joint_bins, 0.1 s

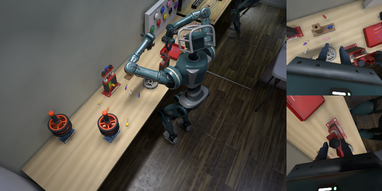R joints 143 26 -126 114 -48 69 159, 367 -98 282, -1 0 -100, -100 9 1, 41. L joints 109 42 -77 115 95 -95 -121, 432 126 348, 37 -10 -92, -26 -97 0, 35. Torso joints 370. Base. Camera -563 1029 1521, 44 -38 -81, -67 -74 -1

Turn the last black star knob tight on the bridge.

127 129 129 129 127 128 124 111 128 128 128 128 128 128 128 82 128 128 128 128
